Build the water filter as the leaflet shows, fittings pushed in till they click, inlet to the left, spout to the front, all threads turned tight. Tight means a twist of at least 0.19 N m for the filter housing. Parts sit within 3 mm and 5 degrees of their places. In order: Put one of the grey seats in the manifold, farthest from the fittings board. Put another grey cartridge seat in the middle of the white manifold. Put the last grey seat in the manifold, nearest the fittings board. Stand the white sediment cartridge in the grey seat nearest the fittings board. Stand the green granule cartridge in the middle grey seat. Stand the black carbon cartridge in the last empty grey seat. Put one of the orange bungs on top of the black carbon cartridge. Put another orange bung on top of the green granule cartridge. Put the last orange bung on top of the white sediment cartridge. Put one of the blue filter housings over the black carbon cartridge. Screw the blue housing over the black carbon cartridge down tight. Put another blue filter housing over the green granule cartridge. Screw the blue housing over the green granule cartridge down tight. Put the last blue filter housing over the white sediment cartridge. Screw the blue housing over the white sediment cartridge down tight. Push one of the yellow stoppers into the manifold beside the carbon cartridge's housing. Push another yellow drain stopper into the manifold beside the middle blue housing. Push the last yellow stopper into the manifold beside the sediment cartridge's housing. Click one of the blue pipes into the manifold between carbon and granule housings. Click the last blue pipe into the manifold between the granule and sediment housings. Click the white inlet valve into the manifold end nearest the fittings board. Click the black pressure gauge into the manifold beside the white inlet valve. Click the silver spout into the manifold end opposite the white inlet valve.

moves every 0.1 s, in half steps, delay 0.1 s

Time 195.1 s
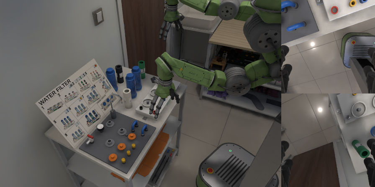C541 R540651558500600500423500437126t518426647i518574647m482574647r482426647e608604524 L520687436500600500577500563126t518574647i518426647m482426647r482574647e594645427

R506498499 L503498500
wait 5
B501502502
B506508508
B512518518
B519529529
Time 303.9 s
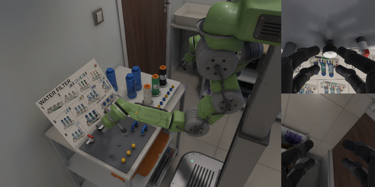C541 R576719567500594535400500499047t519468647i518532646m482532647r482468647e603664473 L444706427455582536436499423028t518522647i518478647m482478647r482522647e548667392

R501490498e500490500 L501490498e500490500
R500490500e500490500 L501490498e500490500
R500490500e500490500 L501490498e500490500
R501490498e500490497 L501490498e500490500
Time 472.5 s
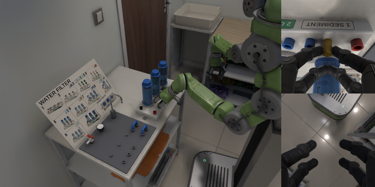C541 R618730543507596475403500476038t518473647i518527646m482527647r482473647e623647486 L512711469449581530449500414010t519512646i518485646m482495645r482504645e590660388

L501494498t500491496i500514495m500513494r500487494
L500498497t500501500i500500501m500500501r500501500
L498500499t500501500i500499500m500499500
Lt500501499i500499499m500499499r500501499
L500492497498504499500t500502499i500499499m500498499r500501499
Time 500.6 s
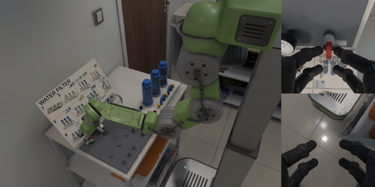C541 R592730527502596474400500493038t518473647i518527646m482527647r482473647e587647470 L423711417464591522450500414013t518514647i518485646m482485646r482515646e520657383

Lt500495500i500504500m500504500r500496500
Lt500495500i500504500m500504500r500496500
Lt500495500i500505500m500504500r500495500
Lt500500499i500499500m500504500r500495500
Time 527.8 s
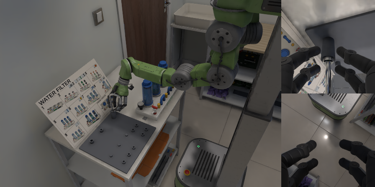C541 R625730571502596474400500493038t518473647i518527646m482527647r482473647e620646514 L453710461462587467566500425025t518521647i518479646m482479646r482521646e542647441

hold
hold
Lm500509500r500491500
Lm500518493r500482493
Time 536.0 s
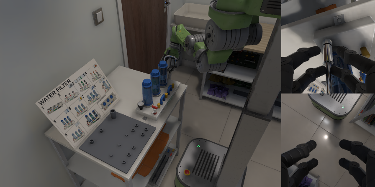C541 R625730572502596474400500493038t518473647i518527646m482527647r482473647e620647514 L531704537468588466566495425025t518521647i518479646m482490643r482511644e562631483

Lt500501500i500499500m500499500r500501500
Lt500502500i500498500m500499500r500501500
Lt500503500i500497500m500499500r500502500
Lt500503500i500497500m500498500r500502500
Lt500501500i500499500
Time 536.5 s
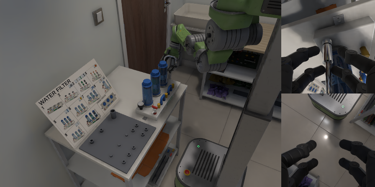C541 R625730572502596474400500493038t518473647i518527646m482527647r482473647e620647514 L532704537468588466566495425031t518524647i518477646m482488644r482514644e562630483

Lm500498500r500502500
L501496498m500493501r500506501
L506486502m500492502r500507502
L509476505m500492502r500507502
L509470507m500495502
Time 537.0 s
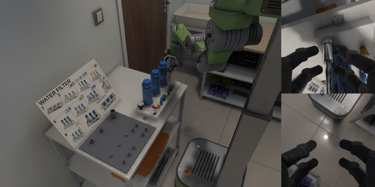C541 R625730572502596474400500493038t518473647i518527646m482527647r482473647e620647514 L532702537468588466566495425032t518524647i518476646m482480645r482520645e562629484

L511464509
L511452509
L514438514i500499500m500499500
L526432528
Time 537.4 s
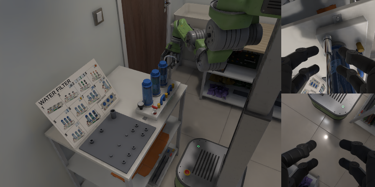C541 R625730572502596474400500493038t518473647i518527646m482527647r482473647e620647514 L534695540468588466566496425032t518524647i518477646m482477646r482523646e563625485

L534430540r500501500
L535444543
L531462538
L521482525
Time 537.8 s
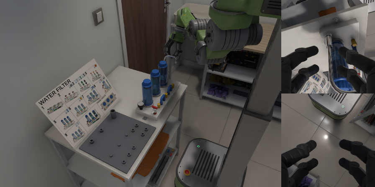C541 R625730572502596474400500493038t518473647i518527646m482527647r482473647e620647514 L540681547468588466566495425032t518524647i518476646m482476646r482524646e566614493

L511494512
L506500502
hold
hold
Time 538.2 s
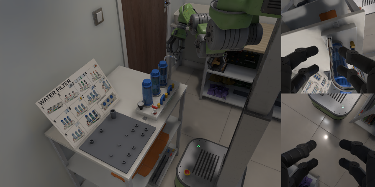C541 R625730572502596474400500493038t518473647i518527646m482527647r482473647e620647514 L544679552468588465566495425032t518524647i518476646m482476646r482524646e567611497

hold
hold
hold
L499498494
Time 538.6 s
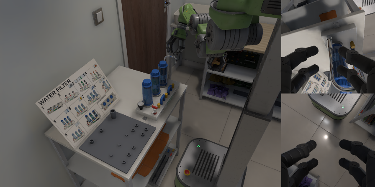C541 R625730572502596474400500493038t518473647i518527646m482527647r482473647e620647514 L544679552468588466566495425032t518524647i518476646m482476646r482524646e567611497

hold
hold
hold
hold
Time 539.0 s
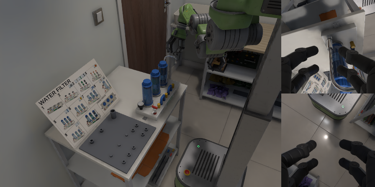C541 R625730572502596474400500493038t518473647i518527646m482527647r482473647e620647514 L543679551468588466566495425032t518524647i518476646m482476646r482524646e567611496

hold
hold
hold
hold
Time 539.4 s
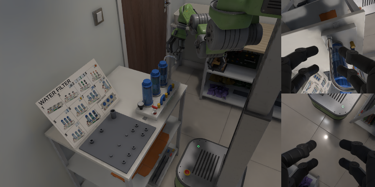C541 R625730572502596474400500493038t518473647i518527646m482527647r482473647e620647514 L543679551468588466566495425032t518524647i518476646m482476646r482524646e567611496

hold
hold
hold
hold
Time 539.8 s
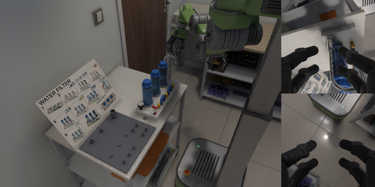C541 R625730572502596474400500493038t518473647i518527646m482527647r482473647e620647514 L543679551468588466566495425032t518524647i518476646m482476646r482524646e567611496

done
